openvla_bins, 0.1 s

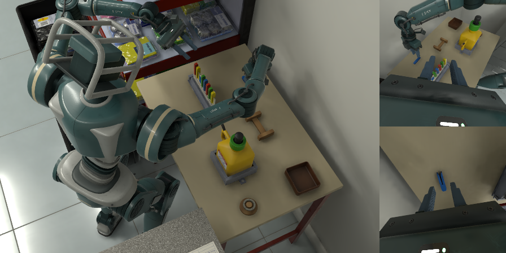R 262 -209 1919, -14 34 93, -90 36 -26, 36. L 2 -277 1660, 72 63 30, -59 78 -21, 36. Base. Camera 1596, 1 -52 -86

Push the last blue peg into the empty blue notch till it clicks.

128 128 128 128 128 128 83 128 128 128 128 128 128 83 128 128 128
